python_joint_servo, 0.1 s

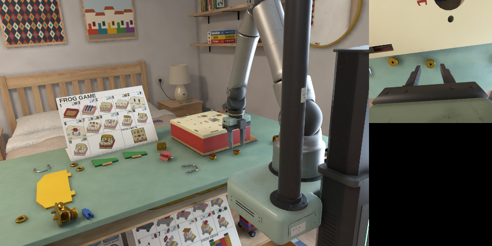R joints 6 23 -1 133 2 23 -9, 399 -48 50, 0 0 -100, 0 -100 0, 50. Torso joints 502. Base. Camera -510 645 502, 86 -43 -29, -46 -88 -7
arm.servo_j([0.113, 0.400, -0.023, 2.329, 0.027, 0.410, -0.155])
arm.gripper.move(0.050)
torso.move(0.502)
base.move(0.000, 0.000, 0.000)

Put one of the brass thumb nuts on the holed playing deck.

arm.servo_j([0.116, 0.445, -0.020, 2.332, 0.029, 0.362, -0.157])
